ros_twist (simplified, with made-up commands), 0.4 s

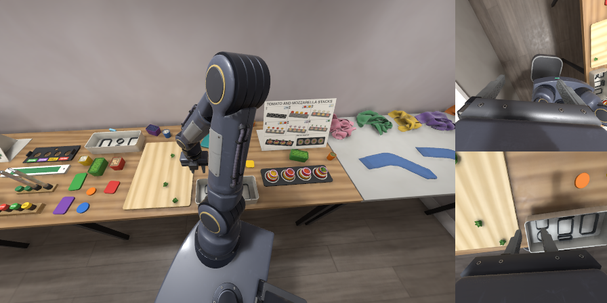R 249 -370 911, 0 -1 -100, -93 -36 0, 40. L 334 271 1249, 0 0 -100, 0 -100 0, 110. Base. Head -70 52. Camera -4 -71 1524, 21 -58 -79, -94 -34 0

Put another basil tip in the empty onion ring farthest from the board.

right_twist: {linear: {x: 0.130, y: 0.195, z: -0.058}, angular: {x: 0.00, y: 0.02, z: 0.01}}
right_gripper: {position: 0.040}
left_twist: {linear: {x: 0.000, y: 0.000, z: 0.000}, angular: {x: 0.00, y: 0.00, z: 0.00}}
left_gripper: {position: 0.110}
cmd_vel: {linear: {x: 0.000, y: 0.000}, angular: {z: 0.000}}
head: {pan: 0.00, tilt: 0.00}
